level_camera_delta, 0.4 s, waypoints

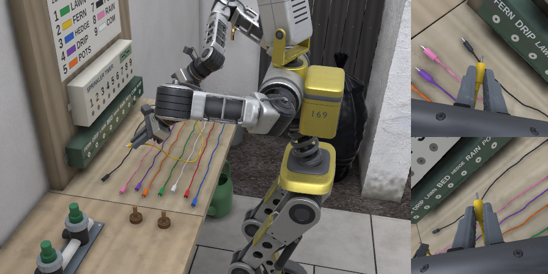R -124 700 1417, -71 67 23, 54 30 79, 12. L -221 783 1226, -73 68 -1, -23 -24 94, 12. Base. Camera 909, 0 53 85, 100 0 0

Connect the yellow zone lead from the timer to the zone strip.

R422486422490469505488 L496502460517537501488 B500500500
